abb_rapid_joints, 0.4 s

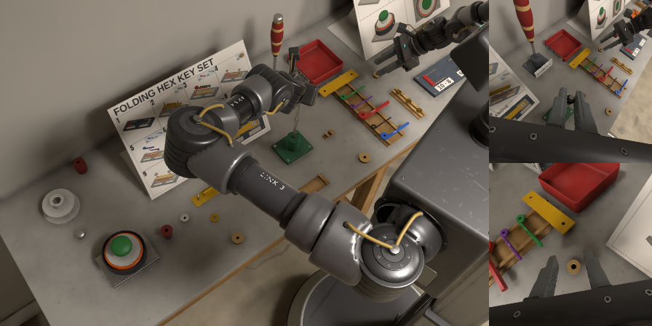R joints 46 74 -108 77 11 24 -116, 435 -537 46, 54 46 -71, 65 -76 0, 38. L joints 92 8 -107 105 -30 -17 -75, 483 -135 291, 19 -68 -71, -96 -27 0, 12. Torso joints 852. Camera 56 629 1359, 32 -40 -86, -78 -63 0
T_ROB_R: MoveAbsJ [46.4,73.6,-108.4,76.7,10.6,24.0,-115.9], vmax, fine, tool0;
T_ROB_R: g_MoveTo 38.2;
T_ROB_L: MoveAbsJ [92.4,7.8,-107.1,105.1,-30.4,-16.9,-74.9], vmax, fine, tool0;
T_ROB_L: g_MoveTo 12.1;
Set_torso [852.2];

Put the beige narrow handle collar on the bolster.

T_ROB_R: MoveAbsJ [42.7,70.2,-107.8,71.7,13.9,25.3,-114.8], vmax, fine, tool0;
T_ROB_R: g_MoveTo 38.7;
T_ROB_L: MoveAbsJ [85.2,7.4,-110.2,101.2,-25.5,-19.3,-82.4], vmax, fine, tool0;
T_ROB_L: g_MoveTo 0.0;
